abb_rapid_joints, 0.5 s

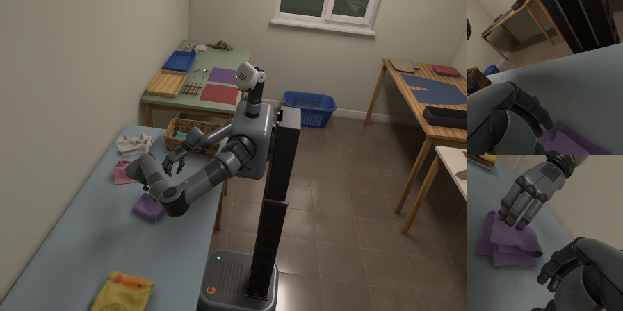R joints 4 54 -48 136 18 -49 25, 411 -64 900, 12 11 -99, 70 70 16, 31, tips 16 23 123, 26 70 125, 6 70 124, -15 71 121. L joints 47 58 -60 109 106 -76 -83, 425 121 887, 0 -1 -100, 69 73 -1, 27, tips 17 -25 124, 25 -69 125, 6 -69 124, -15 -69 121. Torso joints 711. Base. Camera -18 1423 2098, 7 -82 -57, -98 -15 9
T_ROB_R: MoveAbsJ [4.1,53.5,-48.4,136.1,17.6,-49.4,25.3], vmax, fine, tool0;
T_ROB_R: g_MoveTo 30.9;
T_ROB_R: Set_thumb [16.4,23.0,123.5];
T_ROB_R: Set_index [25.7,70.4,124.7];
T_ROB_R: Set_middle [5.6,70.3,124.4];
T_ROB_R: Set_ring [-14.7,71.1,120.9];
T_ROB_L: MoveAbsJ [46.7,58.1,-60.4,109.2,106.2,-76.1,-82.6], vmax, fine, tool0;
T_ROB_L: g_MoveTo 27.3;
T_ROB_L: Set_thumb [16.9,-24.8,123.7];
T_ROB_L: Set_index [25.5,-68.7,124.8];
T_ROB_L: Set_middle [5.6,-68.6,124.1];
T_ROB_L: Set_ring [-14.6,-69.4,120.9];
Set_torso [710.7];
Set_base [0.0,0.0,0.0];

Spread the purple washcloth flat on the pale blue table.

T_ROB_R: MoveAbsJ [4.2,53.5,-48.4,136.0,17.6,-49.5,25.2], vmax, fine, tool0;
T_ROB_R: Set_thumb [16.5,22.9,123.5];
T_ROB_R: Set_index [25.3,69.6,124.2];
T_ROB_R: Set_middle [5.6,70.3,124.3];
T_ROB_R: Set_ring [-14.6,71.1,120.8];
T_ROB_L: MoveAbsJ [46.0,56.8,-61.7,108.4,103.6,-75.0,-82.5], vmax, fine, tool0;
T_ROB_L: g_MoveTo 27.6;
T_ROB_L: Set_thumb [17.0,-24.4,124.1];
T_ROB_L: Set_index [25.6,-68.8,124.8];
T_ROB_L: Set_ring [-15.0,-69.3,120.9];
Set_base [-0.1,0.0,0.0];
